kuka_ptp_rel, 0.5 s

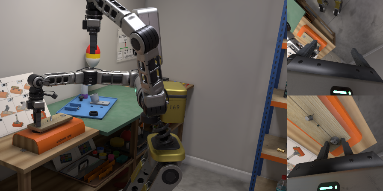R joints 91 -1 -89 40 -90 92 -166, 580 -27 115, 0 0 -100, -45 89 0, 40. L joints 168 22 -124 74 155 -115 44, 308 147 514, 0 0 -100, 0 100 0, 110. Torso joints 406. Base. Camera 241 1430 696, -11 -95 -28, -99 10 7

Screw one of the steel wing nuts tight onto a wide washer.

R: PTP_REL {A1 -0.01, A2 0.04, A3 0.03, A4 0.06, A5 0.00, A6 -0.02, A7 -0.66}
R: GRIP(0.0)
